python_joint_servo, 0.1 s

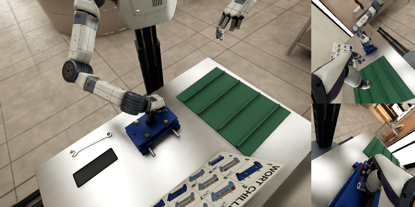R joints 43 32 -53 86 87 -87 -81, 475 -116 84, 1 0 -100, -51 86 0, 13, tips 17 27 106, 18 67 108, 7 44 74, -10 40 65, -21 38 58. L joints 107 83 -95 129 113 -64 -25, 388 243 347, 0 0 -100, -37 93 0, 70, tips 15 -5 125, 24 -89 125, 6 -89 125, -10 -40 66, -22 -40 59. Torso joints 839. Base. Camera 898 -171 745, -57 9 -82, 29 95 -10
right.servo_j([0.756, 0.555, -0.922, 1.498, 1.527, -1.522, -1.411])
right.gripper.move(0.013)
right.move_thumb(0.017, 0.027, 0.106)
right.move_index(0.018, 0.067, 0.108)
right.move_middle(0.007, 0.044, 0.074)
right.move_ring(-0.010, 0.040, 0.065)
right.move_little(-0.021, 0.038, 0.058)
left.servo_j([1.859, 1.448, -1.653, 2.244, 1.981, -1.111, -0.430])
left.gripper.move(0.070)
left.move_thumb(0.015, -0.005, 0.125)
left.move_index(0.024, -0.089, 0.125)
left.move_middle(0.006, -0.089, 0.125)
left.move_ring(-0.010, -0.040, 0.066)
left.move_little(-0.022, -0.040, 0.059)
torso.move(0.839)
base.move(0.000, 0.000, 0.000)

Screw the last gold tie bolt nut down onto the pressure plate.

right.servo_j([0.799, 0.517, -0.953, 1.436, 1.550, -1.611, -1.543])
right.gripper.move(0.012)
right.move_little(-0.021, 0.038, 0.059)
left.servo_j([1.860, 1.448, -1.652, 2.248, 1.980, -1.110, -0.427])
left.move_index(0.024, -0.090, 0.125)
left.move_middle(0.006, -0.090, 0.125)
